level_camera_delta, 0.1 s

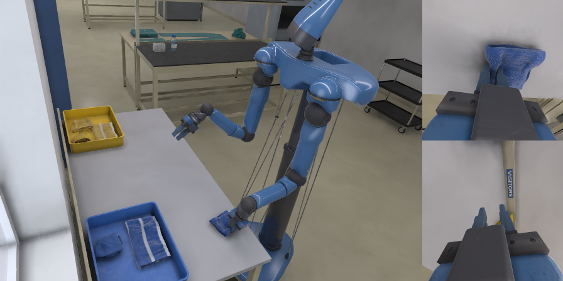R -93 917 1451, -69 64 -34, -57 -77 -29, 31. L 236 1204 1079, -19 96 21, -62 -28 73, 17. Base. Camera 2045, 6 54 84, 99 -11 0

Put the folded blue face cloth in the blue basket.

R499500500 L500502502502500502492 B500500500
